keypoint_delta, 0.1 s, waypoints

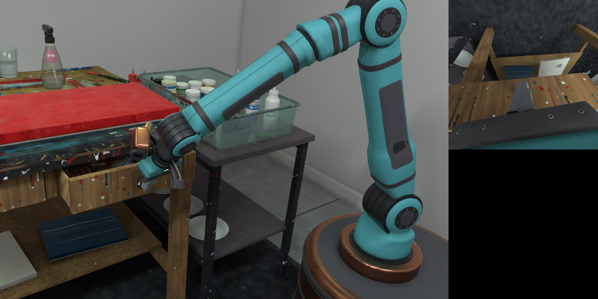R -166 579 1011, -40 85 34, -66 0 -75, 0. Camera 621, 3 41 91, 100 -8 0

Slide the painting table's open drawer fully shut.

R454501560498499501498499501
